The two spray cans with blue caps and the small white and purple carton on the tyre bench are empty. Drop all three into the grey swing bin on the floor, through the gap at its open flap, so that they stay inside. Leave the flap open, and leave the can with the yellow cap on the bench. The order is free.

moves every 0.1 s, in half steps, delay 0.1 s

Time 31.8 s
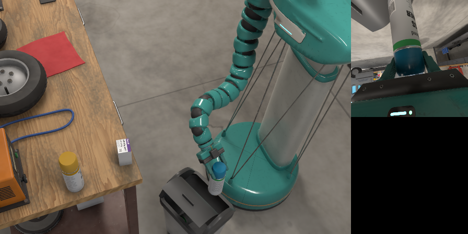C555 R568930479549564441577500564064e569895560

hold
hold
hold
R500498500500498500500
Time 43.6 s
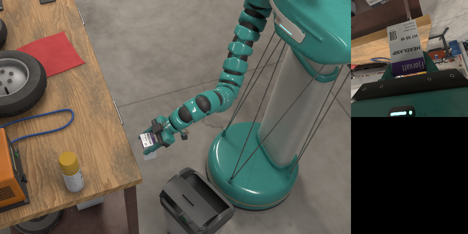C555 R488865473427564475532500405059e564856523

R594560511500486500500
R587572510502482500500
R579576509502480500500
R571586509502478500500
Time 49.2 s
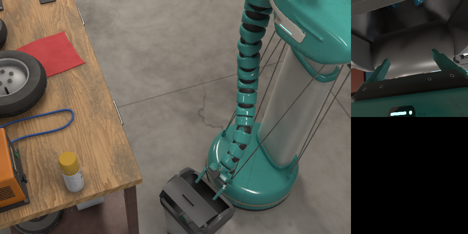C555 R556978485444565449567500426110e604911566

R496396501
R496390501
R498390500
R498390498
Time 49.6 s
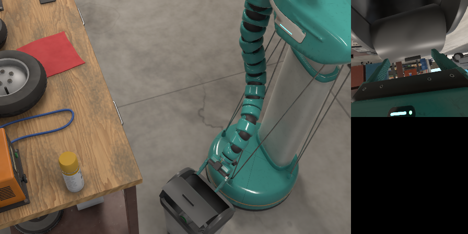C555 R556959486444565448568499426110e613904569

R498394498
R500410500
R498432498
R500460498
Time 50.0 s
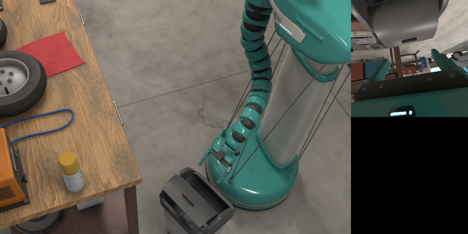C555 R555939486444565448568500427110e617897569

hold
hold
hold
hold
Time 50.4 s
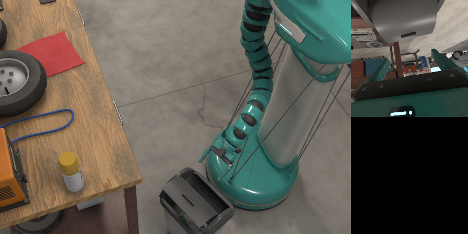C555 R555935485443564448567500426110e617897568

hold
hold
hold
hold
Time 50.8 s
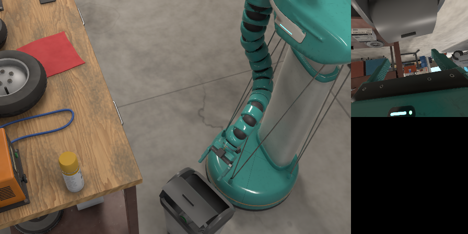C555 R555935485443564448567500426110e617897568

hold
hold
hold
hold
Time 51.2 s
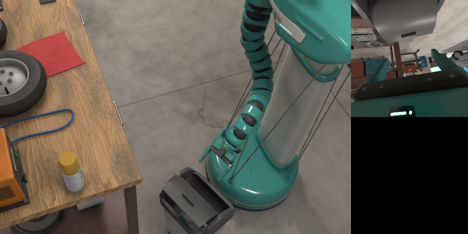C555 R555935485443564448567500426110e617897568

done
